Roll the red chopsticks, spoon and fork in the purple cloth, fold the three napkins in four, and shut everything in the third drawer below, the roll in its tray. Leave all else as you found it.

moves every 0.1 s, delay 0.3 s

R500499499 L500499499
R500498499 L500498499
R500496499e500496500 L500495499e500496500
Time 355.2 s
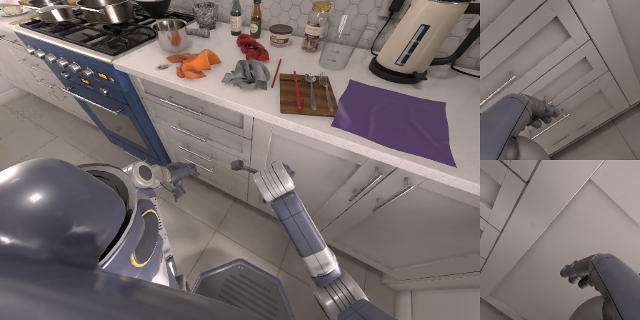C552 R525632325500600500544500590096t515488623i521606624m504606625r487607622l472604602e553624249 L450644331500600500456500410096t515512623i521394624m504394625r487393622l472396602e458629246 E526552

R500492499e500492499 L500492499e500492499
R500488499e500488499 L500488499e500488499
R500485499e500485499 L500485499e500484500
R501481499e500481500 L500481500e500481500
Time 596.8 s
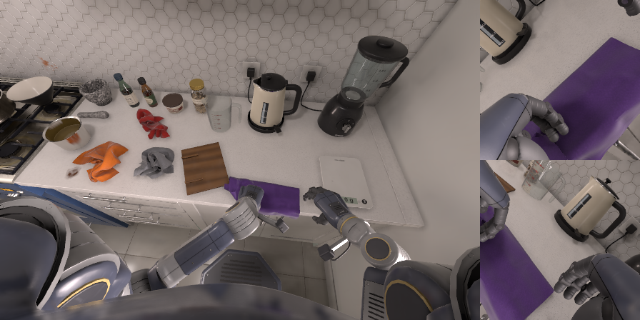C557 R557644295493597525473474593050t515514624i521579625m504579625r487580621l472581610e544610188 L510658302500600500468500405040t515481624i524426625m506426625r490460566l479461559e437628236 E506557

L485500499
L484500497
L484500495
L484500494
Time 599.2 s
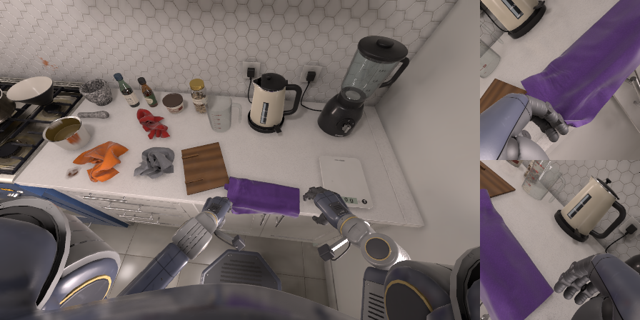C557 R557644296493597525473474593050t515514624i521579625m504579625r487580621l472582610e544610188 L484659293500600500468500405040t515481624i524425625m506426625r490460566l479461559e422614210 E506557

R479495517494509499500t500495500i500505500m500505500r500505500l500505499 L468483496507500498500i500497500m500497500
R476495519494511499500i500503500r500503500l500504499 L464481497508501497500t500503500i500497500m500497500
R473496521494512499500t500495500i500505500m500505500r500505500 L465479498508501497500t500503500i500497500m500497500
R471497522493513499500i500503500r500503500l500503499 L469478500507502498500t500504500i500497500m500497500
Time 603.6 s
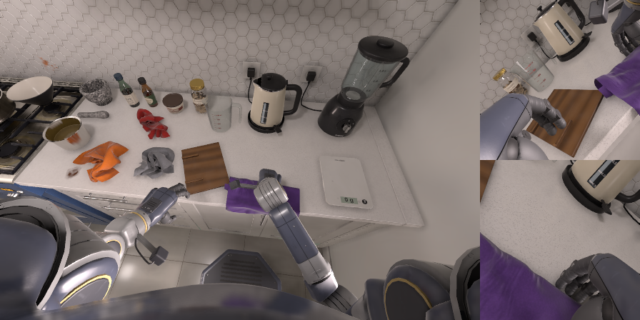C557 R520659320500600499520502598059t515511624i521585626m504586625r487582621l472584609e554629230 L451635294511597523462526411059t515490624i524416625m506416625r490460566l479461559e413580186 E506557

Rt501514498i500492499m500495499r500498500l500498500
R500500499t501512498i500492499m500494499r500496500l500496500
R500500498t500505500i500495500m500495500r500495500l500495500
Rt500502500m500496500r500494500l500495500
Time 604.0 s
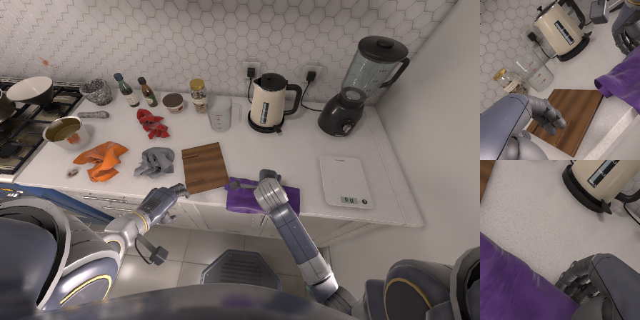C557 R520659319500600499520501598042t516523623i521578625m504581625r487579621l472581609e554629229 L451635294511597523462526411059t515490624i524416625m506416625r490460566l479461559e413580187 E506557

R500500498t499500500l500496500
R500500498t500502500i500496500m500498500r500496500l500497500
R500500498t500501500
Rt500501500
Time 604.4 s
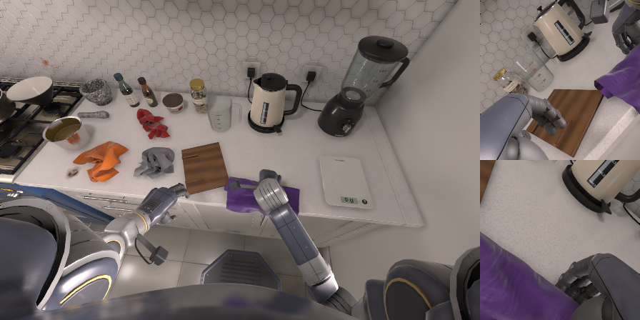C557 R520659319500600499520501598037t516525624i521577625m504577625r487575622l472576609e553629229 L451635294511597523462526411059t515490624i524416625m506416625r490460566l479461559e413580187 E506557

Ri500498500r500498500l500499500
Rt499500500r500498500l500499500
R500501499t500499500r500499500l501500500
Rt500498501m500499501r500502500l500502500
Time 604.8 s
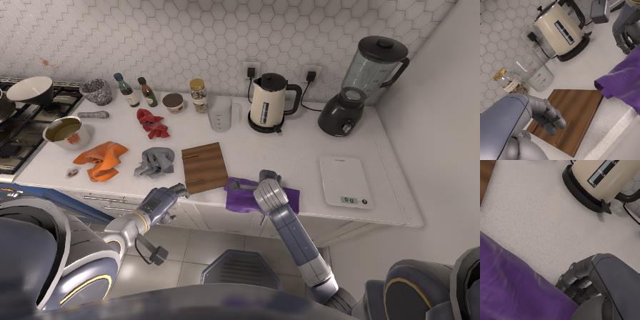C557 R519659319500600499520501598037t516523624i521576625m504575625r487572622l472573609e553629229 L451635294511597523462526411059t515490624i524416625m506416625r490460566l479461559e413580187 E506557

Rt500497501i500499500r500503500l500504500
Rt500498500
R501499499
hold
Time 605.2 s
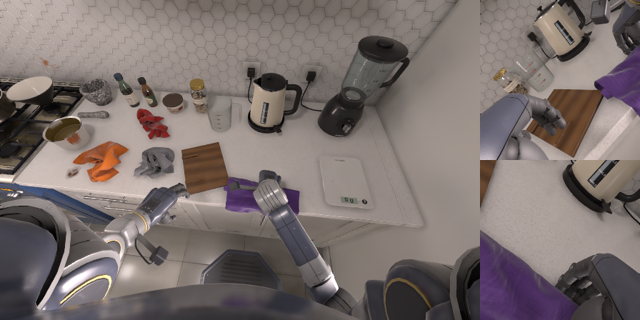C557 R519659319500600498520502598039t515520625i521575625m504575625r487573622l472575609e553629228 L451635294511597523462526411059t515490624i524416625m506416625r490460566l479461559e413580186 E506557

Ri500499500
hold
hold
hold
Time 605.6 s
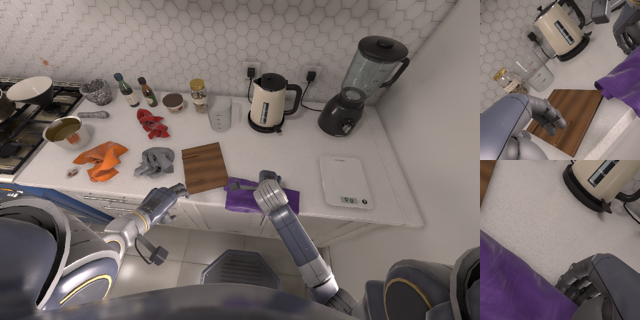C557 R519659318500600498520502598040t515519624i521575625m504574626r487574622l472577609e553629228 L451635294511597523462526411059t515490624i524416625m506416625r490460566l479461559e413580186 E506557

hold
Rt500502500i500498500m500498500r500498500l500498500
R500500499t500504500i500497500r500494500l500494500
Rt501510499i500494499m500497499
Rt501514497i500492498m500496498r500496500l500495500
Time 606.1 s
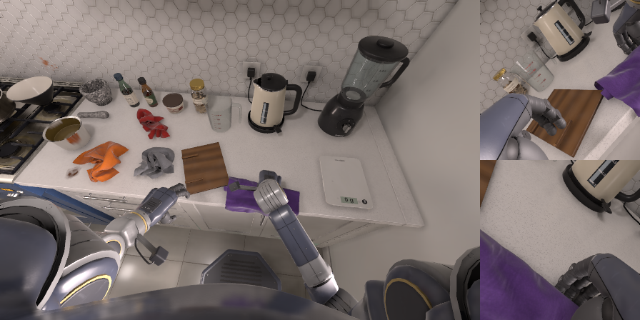C557 R519659318500600498520502598040t515520624i521574625m504574626r487574622l472577609e553629228 L451635294511597523462526411059t515490624i524416625m506416625r490460566l479461559e413580186 E506557

Rm500496499r500497500
Rt501512498i500493499m500497500l500498500
R500501499i500494499m500497500r500498500l500498500
Rt500508499r500498500
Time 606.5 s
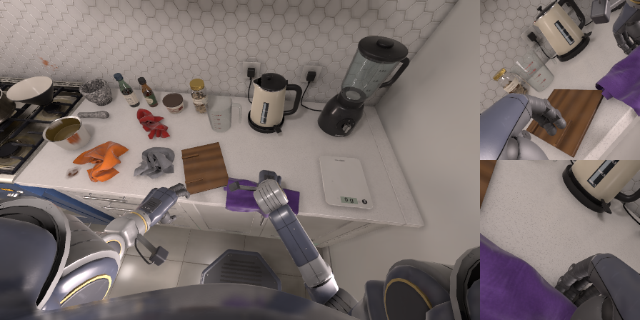C557 R519659318500600499520501598029t516527623i521570625m504571624r487569622l472570609e553629228 L451635294511597523462526411059t515490624i524416625m506416625r490460566l479461559e413580187 E506557

R501501498t500509498i499493499m500497500r500497500l500497500
Rm500497500r500497500
R501500499499501500500t500508498i500494500m500497500r500496500l500497500
R500500499i500494499m500497499
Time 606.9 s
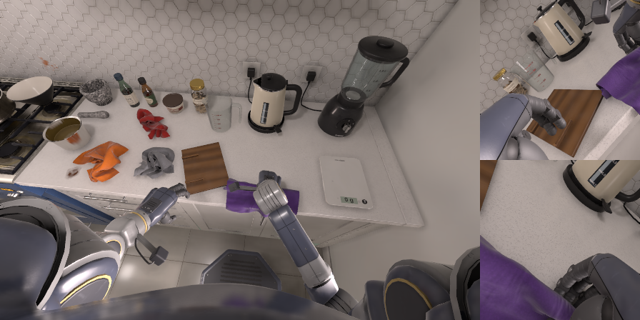C557 R519659318500600499520501598021t516531623i521567624m504568624r487567622l472568609e553629228 L451635294511597523462526411059t515490624i524416625m506416625r490460566l479461559e413580187 E506557

Rt500505499i500495499r500496499l500498500
Rt500503500i500497500m500498500l501498500
Rt500502500
Rt501508498i500494499m500497500r501497499
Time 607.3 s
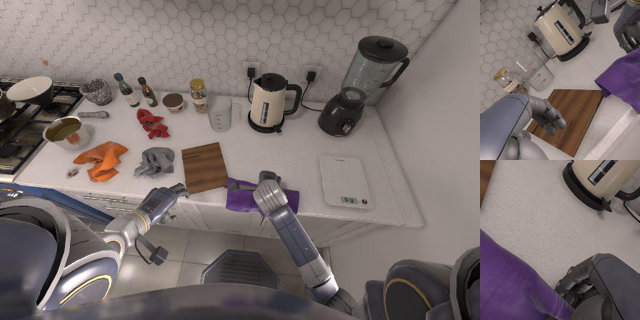C557 R519659318500600498521502598017t515533623i521565625m504565624r487564623l472565609e553629228 L451635294511597523462526411059t515490624i524416625m506416625r490460566l479461559e413580187 E506557

Rt501511497i500493498m500496499r501496500l500498500
hold
Rt501511497i500493498
hold
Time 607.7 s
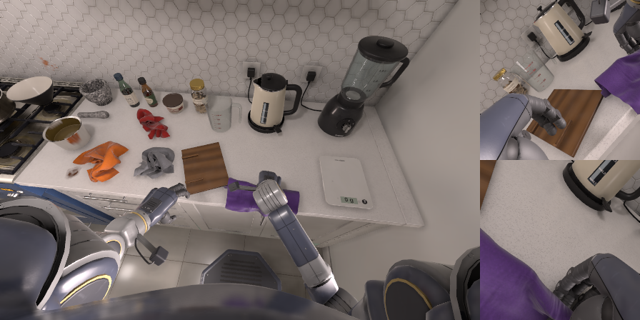C557 R519659318500600498521502598017t515532623i521564625m504564625r487563622l473563609e554629228 L451635294511597523462526411059t515490624i524416625m506416625r490460566l479461559e413580187 E506557

Rm500497499r500497499
hold
Rl500499500
Rm500497499r500497499
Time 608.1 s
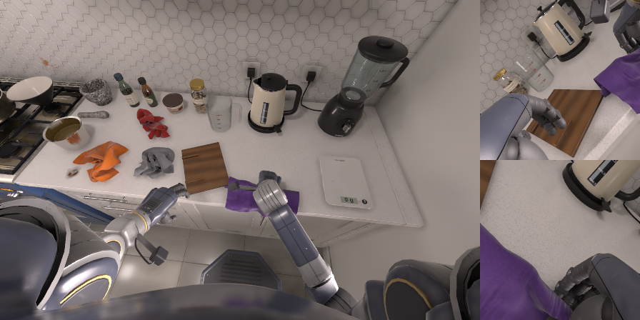C557 R519659318500600498521502598014t516534623i521563625m504563625r488562623l473561609e553629228 L451635294511597523462526411059t515490624i524416625m506416625r490460566l479461559e413580187 E506557

hold
hold
hold
hold
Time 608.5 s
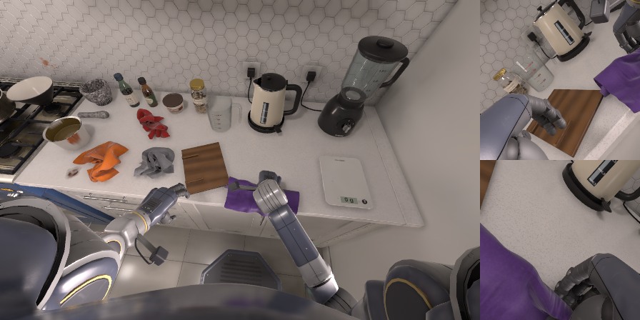C557 R519659318500600498521502598014t516534623i521563625m504563625r487562623l473560609e553629228 L451635294511597523462526411059t515490624i524416625m506416625r490460566l479461559e413580187 E506557

Rt501510497
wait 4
R501501499
R501500499
R501498500
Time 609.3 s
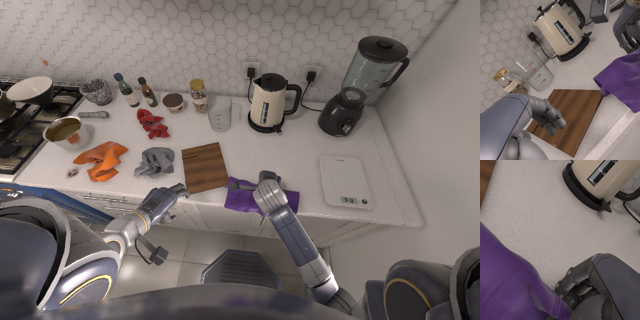C557 R519659318500600498521502598014t516534623i521563625m504563625r487562622l473560609e554629229 L451635294511597523462526411059t515490624i524416625m506416625r490460566l479461559e413580187 E506557

R501497501i499494498m500497499r500497499
R501495501501499501500
R501494501
R502494502i500495499m500498500r500498500l500499500
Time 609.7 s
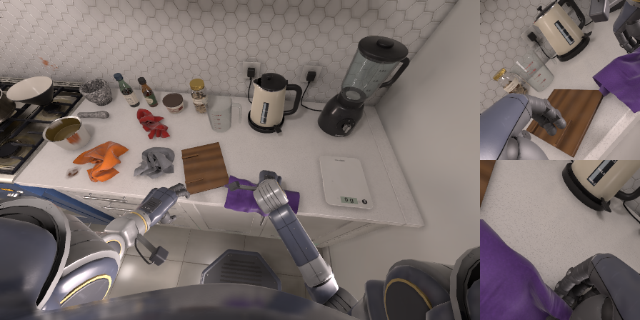C557 R519658318500600497521503598013t516534623i521562625m504562625r487561622l473560609e554629229 L451635294511597523462526411059t515490624i524416625m506416625r490460566l479461559e413580187 E506557

R502493503t500504499
R503492504
R503491505t500504499i500496499m500499500r500499500l500499500
R503490506t499496503i500499501m500497501r500494500l500494500
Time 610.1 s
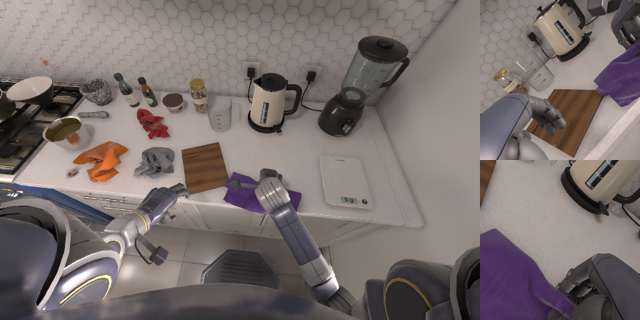C557 R520656319499600498520502598003t516541621i521559624m504559624r487558622l472560609e554629229 L451635294511597523462526411059t515490624i524416625m506416625r490460566l479461559e413580187 E506557

R503491506
R504491506t499498502i500498501m500497501r500494500l500494500
R503492505t499503500i500496500m500496500r501494500l500494500
R502494504t500505500i500495500m500495500
